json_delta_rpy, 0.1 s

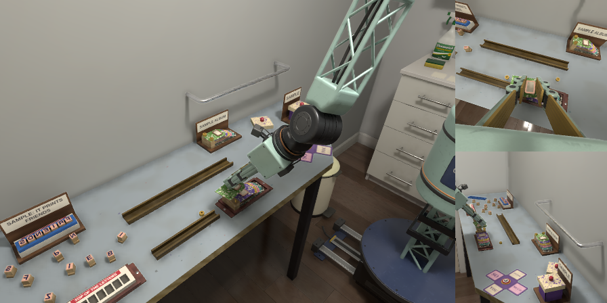R 744 -485 107, 12 -61 -79, -99 -15 -3, 27. Camera 1249 4 726, -56 -58 -59, -72 69 1

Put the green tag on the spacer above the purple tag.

{"arm": {"position": {"x": -8.5, "y": 1.0, "z": 0.4}, "rotation": {"roll": 0.0, "pitch": 0.2, "yaw": -2.5}}}
